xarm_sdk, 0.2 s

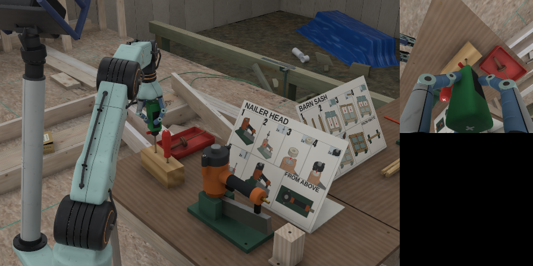R 417 415 209, 2 0 -100, 98 18 2, 36, tips 0 -18 142, 13 27 144, -29 -7 142. Base. Camera -374 -888 971, 54 70 -48, 79 -61 -1
arm.set_servo_cartesian([417.0, 415.1, 208.8, 178.7, 0.4, 100.3])
arm.set_gripper_position(215)
arm.move_thumb(0.0, -18.2, 142.4)
arm.move_index(12.9, 26.8, 143.5)
arm.move_middle(-29.1, -7.2, 141.7)
base.move(0.0, 0.0, 0.0)

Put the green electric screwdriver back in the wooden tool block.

arm.set_servo_cartesian([416.9, 414.2, 187.9, 178.5, 0.5, 100.3])
arm.set_gripper_position(123)
arm.move_thumb(0.0, -2.2, 133.4)
arm.move_index(-11.0, -0.4, 123.6)
arm.move_middle(5.9, -4.2, 127.7)
base.move(0.1, 0.1, 0.0)
